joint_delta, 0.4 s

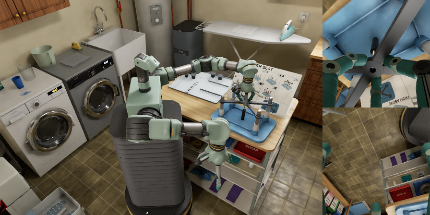R joints 3 134 -7 110 -75 89 74, 334 -457 1111, 0 0 -100, 0 100 0, 142, tips 0 -82 147, 71 41 147, -71 41 147. L joints 97 16 -85 59 -129 122 138, 622 114 1010, 1 -2 -100, -73 69 -2, 30, tips 0 20 145, 21 -12 146, -21 -12 146. Torso joints 330. Base. Camera 188 -1056 1952, -6 78 -63, 100 1 -9

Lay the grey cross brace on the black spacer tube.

R501500499500500500500500 L447510510528487455538485t500484493i470512482m530511483 B500500500
